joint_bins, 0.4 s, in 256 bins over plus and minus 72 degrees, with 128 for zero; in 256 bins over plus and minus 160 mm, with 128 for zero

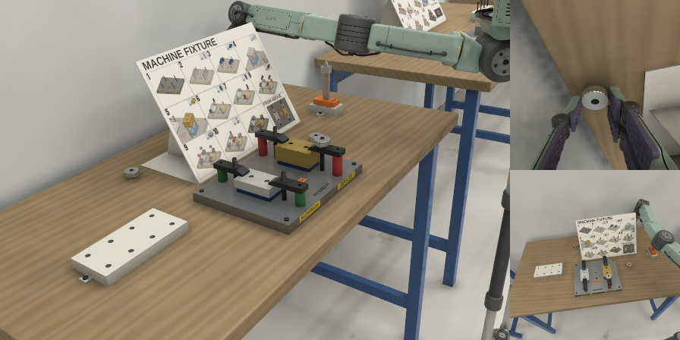R joints -36 102 100 42 98 89 98, 917 269 37, 9 38 -92, -97 24 0, 35. Torso joints 608. Base. Camera -125 1436 581, 56 -69 -45, -80 -60 -6

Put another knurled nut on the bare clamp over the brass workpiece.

120 133 126 160 125 133 105 64 128 128 128 128
